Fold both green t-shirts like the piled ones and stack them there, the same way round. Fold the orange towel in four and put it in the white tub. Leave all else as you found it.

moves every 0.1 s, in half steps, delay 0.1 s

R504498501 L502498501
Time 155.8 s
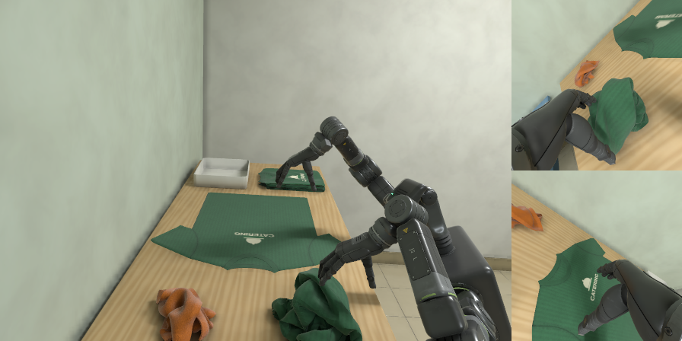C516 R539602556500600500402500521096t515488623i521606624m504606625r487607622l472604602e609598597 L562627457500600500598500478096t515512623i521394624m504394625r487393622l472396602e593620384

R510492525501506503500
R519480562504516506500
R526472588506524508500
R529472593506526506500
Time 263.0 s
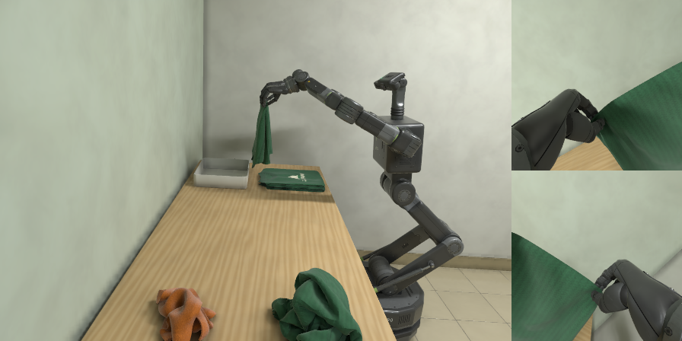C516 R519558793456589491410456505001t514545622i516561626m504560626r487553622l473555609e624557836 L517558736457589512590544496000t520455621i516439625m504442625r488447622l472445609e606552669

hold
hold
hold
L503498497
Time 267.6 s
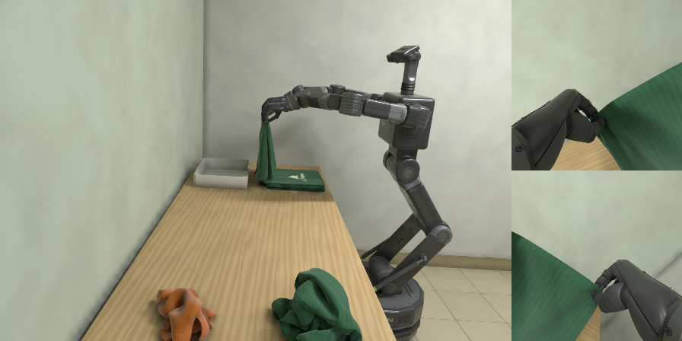C516 R522580791456589491410456503001t514545622i516561626m504560626r487553622l473555609e628548843 L520579734456589512590544497000t520455621i516439625m504442625r488447622l472445609e606544659

R539530497499500496500 L537530496499500496500
R537528496 L537528498
R537530496501500498500 L537532496
R537530498501500496500 L537530496501500498500
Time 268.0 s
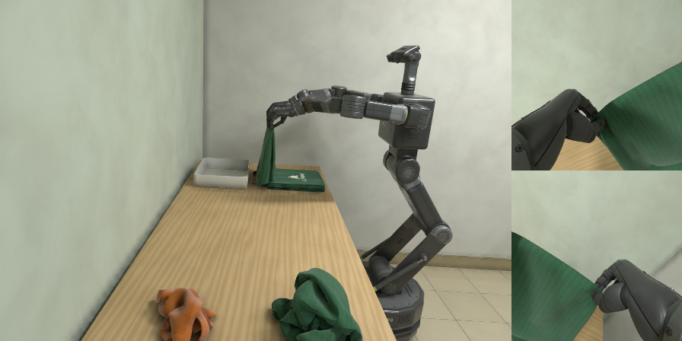C516 R529586791457590490410457503001t514545622i516561626m504560626r487553622l473555610e632550847 L528586734458590512590542497000t520455621i516439625m504442625r488447622l472445609e606546656

R537528496 L537530496e501508492
R535526497 L535528497499500496500
R524516498499500497500 L522516497
hold
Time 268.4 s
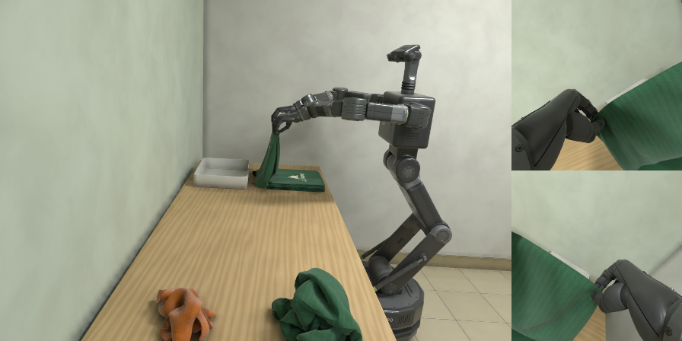C516 R536593791459591491409459503001t514545622i516561626m504560626r487553622l473555609e635553850 L535593733460591512591541497000t520455621i516439625m504442625r488447622l472445609e607548653

R503498499
hold
L503496499
hold
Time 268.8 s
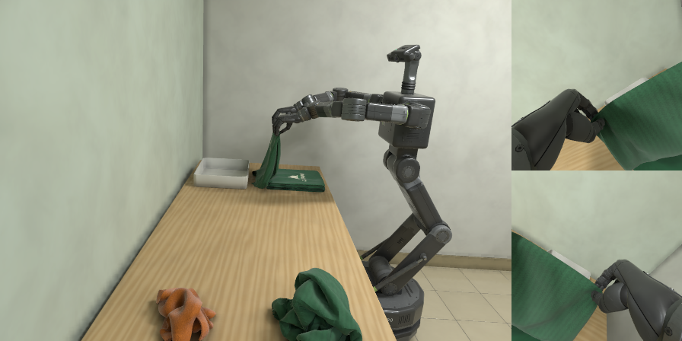C516 R537593791460591490409460503001t514545622i516561626m504560626r487553622l473555609e635553851 L535593733460591512591540497000t520455621i516439625m504442625r488447622l472445609e607549653

hold
R502498501 L504496499
hold
hold
hold
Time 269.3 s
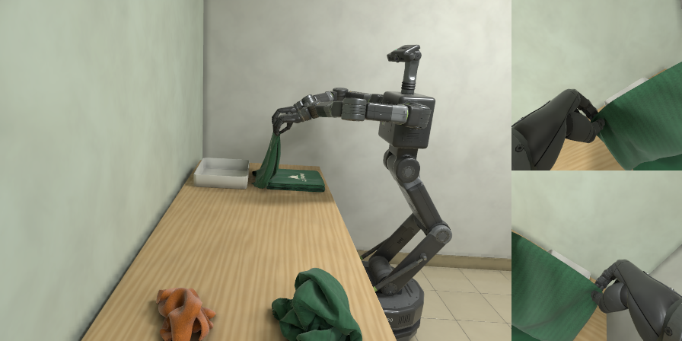C516 R537593791460591490409460503001t514545622i516561626m504560626r487553622l473555609e635553851 L535593733460591512591540497000t520455621i516439625m504442625r488447622l472445609e607549653

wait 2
R518508498 L518510498
R535520497 L535522497
R544528496501500498500 L544530496501500498500
R544526496 L544528496
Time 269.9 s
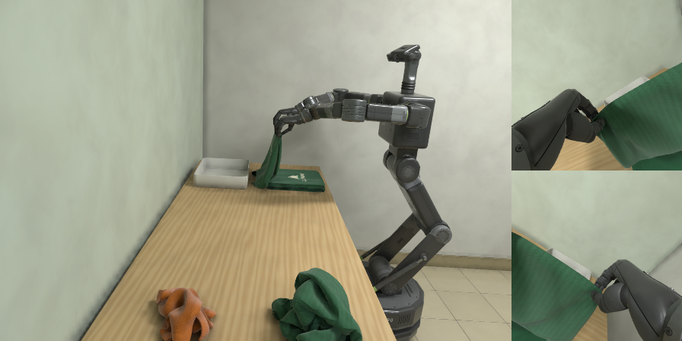C516 R540596791460591490409460503001t514545622i516561626m504560626r487553622l473555609e637555852 L538595733460591512591540497000t520455621i516439625m504442625r488447622l472445609e607550652

R542528496501500498500 L542528496501500498500
R542528496 L541530497499500497500e501510496
R542530496501500498500 L541530497e501508498
R541528497501500496500 L541528497501500498500e501514496
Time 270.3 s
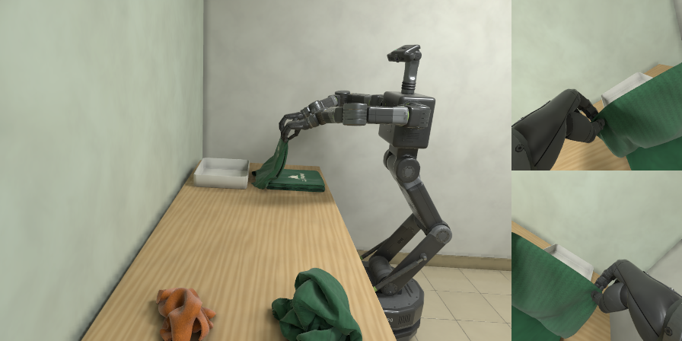C516 R549602790460591491408461503001t514545622i516561626m504560626r487553622l473555609e641558855 L547602733462592511592539497000t520455621i516439625m504442625r488447622l472445609e607554650

R541530497 L542530496501500496500e501516496
R542528496499500497500 L542528496
R543534498499500496500 L542532496499500496500
R541536497500500494500 L541538497500500494500
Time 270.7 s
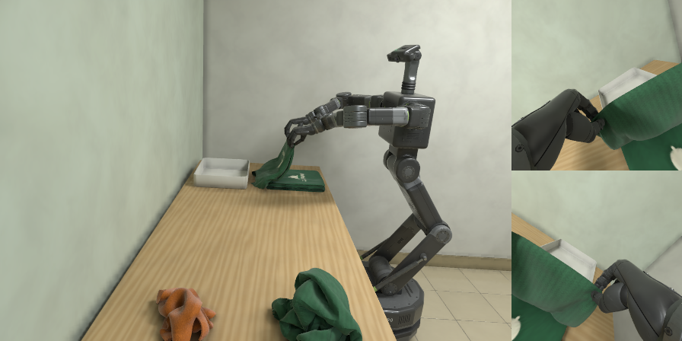C516 R557609790462592491407462503001t514545622i516561626m504560626r487553622l473555609e645561857 L555609733463592512593538497000t520455621i516439625m504442625r488447622l472445609e608556649

R539540497500500494500e511508506 L541542497500500494500
R539540497500500494500 L539542497500500494500
R539540497500500494500 L539540497500500494500
R541542497500500494500 L539540497500500494500
